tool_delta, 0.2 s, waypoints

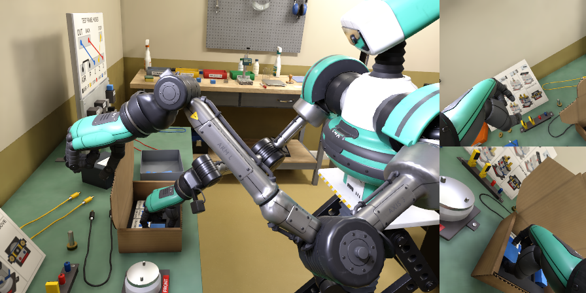R -131 536 701, -10 98 16, -99 -9 -8, 21, tips 15 22 124, 15 71 125, 6 45 63, -11 43 56, -22 42 51. L -207 262 498, -27 95 17, 96 26 8, 17, tips 15 -25 124, 15 -69 125, 6 -44 74, -10 -40 66, -21 -39 60. Base. Camera 570, 2 38 92, 100 -6 0

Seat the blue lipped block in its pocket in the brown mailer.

R500500502500500500504t501497500i501502500m500500500r500499500l501499500 L500500500500500500499t500500500i500500500m500500500r500500500l500500499
